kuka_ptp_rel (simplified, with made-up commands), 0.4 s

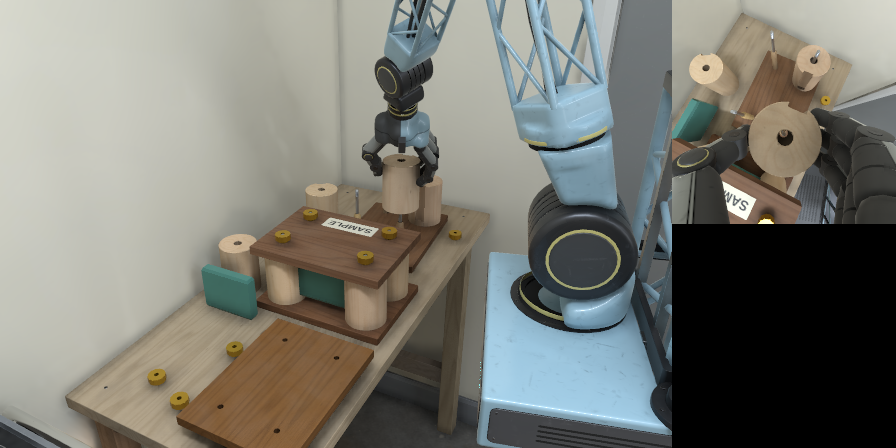R joints 1 14 -51 133 -11 15 132, 376 -446 238, 7 -44 -89, -99 -16 0, 77, tips 0 -50 176, 30 42 178, 0 51 178, -30 44 178. Torso joints 502. Base. Camera 197 785 754, 23 -85 -47, -97 -25 -3

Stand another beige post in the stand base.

PTP_REL {A1 5.39, A2 4.12, A3 5.30, A4 1.36, A5 3.89, A6 -5.44, A7 -2.41}
GRIP(62.6)
